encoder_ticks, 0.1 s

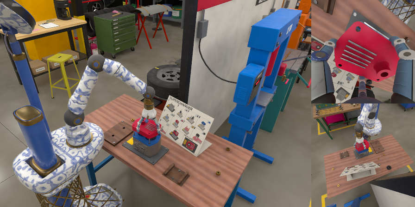R joints 14 26 -34 108 18 50 -147, 385 -286 210, 0 -1 -100, 0 100 -1, 135, tips 0 -73 148, 69 35 146, -67 35 147. Torso joints 589. Base. Camera -464 -991 1124, 66 51 -55, 61 -79 0
2202,2345,1659,3281,2254,2622,381,135,0,-73,148,69,35,146,-67,35,147,589,0,0,2048

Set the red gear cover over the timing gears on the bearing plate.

2204,2346,1661,3283,2256,2620,379,120,1,-51,151,10,14,143,-8,15,143,589,0,0,2048
